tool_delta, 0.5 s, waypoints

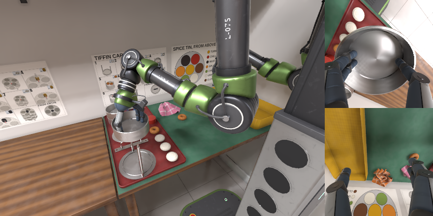R 354 326 858, -7 98 16, -84 3 -55, 126, tips 0 -75 146, 12 74 147, -12 74 147. L -136 348 471, 0 100 0, -52 0 -85, 87, tips 0 47 148, 12 -57 147, -12 -58 147. Base. Camera 570, -2 50 87, 100 4 0

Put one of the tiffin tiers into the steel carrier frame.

R500500500 L500499514500500500539t500543485i500462483m500462483
